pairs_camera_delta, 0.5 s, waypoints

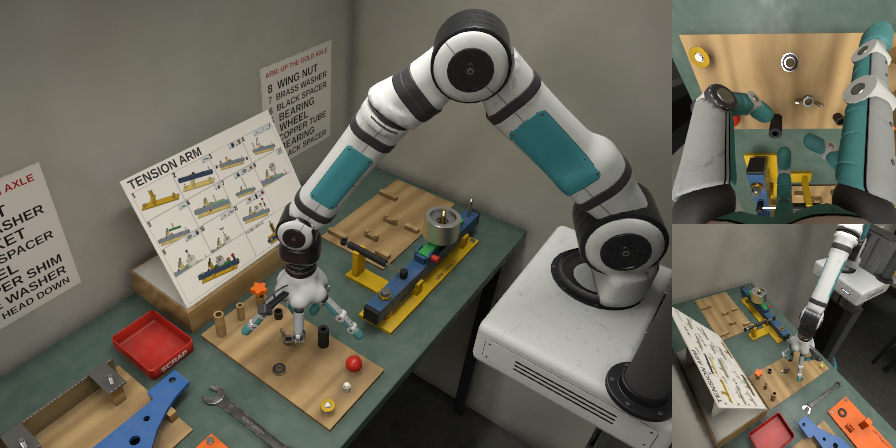R -67 200 1136, -1 79 62, 5 -62 79, 49, tips 0 -32 133, 108 -35 134, 19 27 133, -19 26 133, -113 -37 129. Base. Camera 953, 2 -79 -61

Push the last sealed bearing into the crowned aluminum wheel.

position x=-50 y=+68 z=-4 rotation rx=-0.4 ry=+1.4 rz=+2.1 grip=+1 thumb thumb_x=+0 thumb_y=-1 thumb_z=+0 index index_x=+4 index_y=-1 index_z=-4 middle middle_x=+0 middle_y=+0 middle_z=+0 ring ring_x=+0 ring_y=+1 ring_z=+0 little little_x=+0 little_y=+0 little_z=+0 | base forward=+0 left=+0 turn_left=+0.0
